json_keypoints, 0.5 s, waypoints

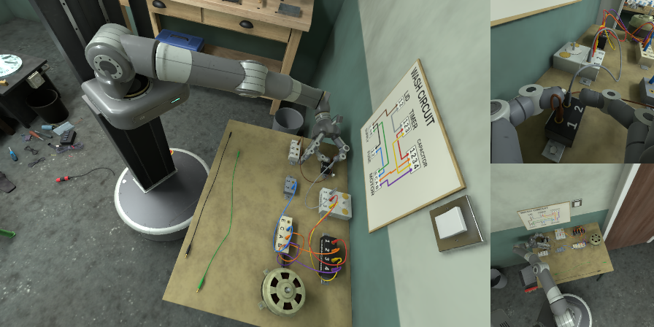R 668 437 62, 75 -62 -25, -62 -78 7, 17, tips 0 -22 157, 30 123 159, 0 18 160, -30 120 161. Base. Camera 706 -201 760, -31 45 -84, 71 70 11
{"arm": {"points": [578.1, 510.9, 91.2, 679.4, 451.5, 60.2, 656.3, 422.4, 62.9], "thumb": [0.0, -22.2, 157.4], "index": [30.3, 122.8, 158.7], "middle": [0.0, 18.4, 160.1], "ring": [-30.3, 120.2, 161.0]}, "base": [0.0, 0.0, 0.000]}

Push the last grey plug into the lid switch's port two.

{"arm": {"points": [530.2, 504.8, 171.8, 621.5, 447.6, 116.1, 599.9, 421.2, 118.5], "thumb": [0.0, -19.2, 156.8], "index": [30.3, 125.3, 156.3], "middle": [0.0, 18.5, 160.2], "ring": [-30.3, 121.8, 159.2]}, "base": [0.1, 0.0, -0.001]}
